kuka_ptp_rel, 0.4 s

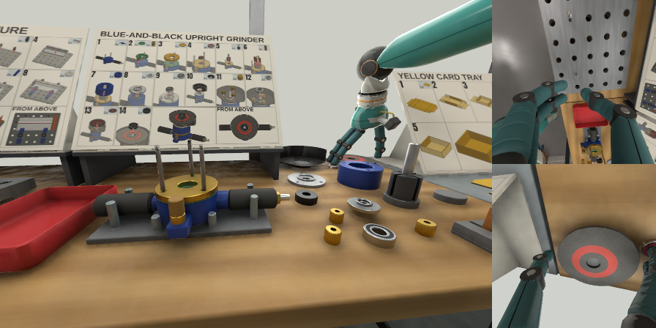R joints 108 71 -90 74 82 -73 -62, 652 -409 33, 22 -26 -94, 0 97 -26, 126, tips 0 -41 155, 12 103 128, -12 102 129. L joints 115 118 -74 113 -69 99 14, 372 452 195, 0 0 -100, 98 -17 0, 19, tips 0 19 145, 12 -18 146, -12 -18 147. Torso joints 394. Base. Head -6 16. Camera 190 -10 147, 96 -10 -27, -11 -99 0

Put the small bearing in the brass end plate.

R: PTP_REL {A1 -0.49, A2 3.89, A3 0.16, A4 6.27, A5 -0.94, A6 -0.06, A7 2.50}
R: GRIP(116.8)
R: SET_thumb({thumb_x 0.0, thumb_y 9.9, thumb_z 0.2})
L: GRIP(19.3)
